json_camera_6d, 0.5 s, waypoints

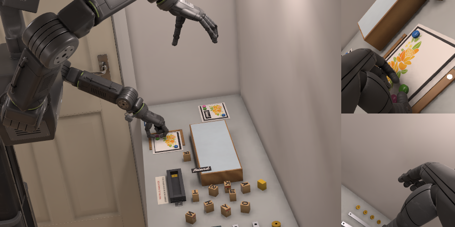R 60 -188 1449, 11 88 46, 99 -13 2, 81, tips 13 -10 103, 18 89 104, 3 90 105, -11 90 102, -24 88 86. L -49 95 2210, 11 88 47, -99 8 9, 8, tips 15 -24 91, 15 -54 92, 5 -37 61, -8 -34 54, -18 -33 49. Base. Camera 1114, -11 -88 -46
{"right": {"position": [0.060, -0.188, 1.449], "rotation": [-0.074, -0.458, 0.886, 0.992, -0.128, 0.016], "gripper": 0.081, "thumb": [0.013, -0.010, 0.103], "index": [0.018, 0.089, 0.104], "middle": [0.003, 0.090, 0.105], "ring": [-0.011, 0.090, 0.102], "little": [-0.024, 0.088, 0.086]}, "left": {"position": [-0.049, 0.095, 2.210], "rotation": [-0.042, 0.473, -0.880, -0.993, 0.076, 0.088], "gripper": 0.008, "thumb": [0.015, -0.024, 0.091], "index": [0.015, -0.054, 0.092], "middle": [0.005, -0.037, 0.061], "ring": [-0.008, -0.034, 0.054], "little": [-0.018, -0.033, 0.049]}, "base": [0.000, 0.000, 0.000]}

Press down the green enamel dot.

{"right": {"position": [0.060, -0.188, 1.449], "rotation": [-0.074, -0.459, 0.886, 0.991, -0.129, 0.016], "gripper": 0.081, "thumb": [0.013, -0.010, 0.103], "index": [0.018, 0.089, 0.104], "middle": [0.003, 0.090, 0.105], "ring": [-0.011, 0.090, 0.102], "little": [-0.024, 0.088, 0.086]}, "left": {"position": [-0.051, 0.092, 2.207], "rotation": [-0.041, 0.472, -0.881, -0.993, 0.077, 0.088], "gripper": 0.000, "thumb": [0.015, -0.030, 0.091], "index": [0.016, -0.044, 0.092], "middle": [0.005, -0.037, 0.062], "ring": [-0.008, -0.033, 0.056], "little": [-0.017, -0.033, 0.049]}, "base": [0.000, 0.000, 0.000]}
